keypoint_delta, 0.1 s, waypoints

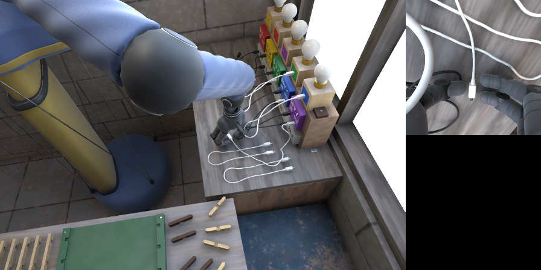R 23 894 618, -4 100 6, -89 0 -46, 20, tips 0 -22 159, 15 20 160, -15 20 160. Camera 1683, -8 81 58, 100 10 0

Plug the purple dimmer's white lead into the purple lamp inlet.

R483502491492500499504500498t500500500i500500500m500500500
